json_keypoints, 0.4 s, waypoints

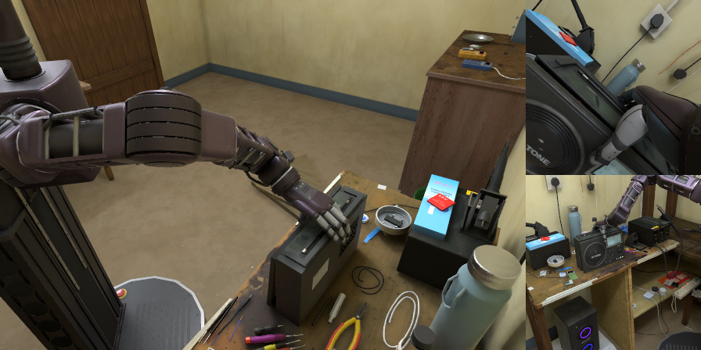R 590 -230 918, 21 -19 -96, 71 -64 28, 81, tips 13 -11 102, 17 84 105, 3 89 104, -11 88 102, -24 85 87. Camera 407 -686 1422, 10 79 -60, 99 -16 -4
{"arm": {"points": [564.1, -207.2, 1033.0, 553.8, -197.4, 903.7, 625.5, -262.0, 932.2], "thumb": [12.9, -11.3, 102.2], "index": [17.4, 84.4, 105.3], "middle": [3.4, 88.6, 104.4], "ring": [-10.7, 88.3, 101.7], "little": [-23.6, 84.9, 87.3]}}

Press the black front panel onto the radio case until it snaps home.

{"arm": {"points": [561.4, -205.2, 1034.0, 552.4, -197.1, 905.0, 623.1, -258.1, 933.1], "thumb": [13.0, -6.9, 103.2], "index": [17.5, 77.9, 105.6], "middle": [3.4, 77.3, 105.3], "ring": [-10.7, 76.0, 102.2], "little": [-23.3, 76.2, 91.4]}}
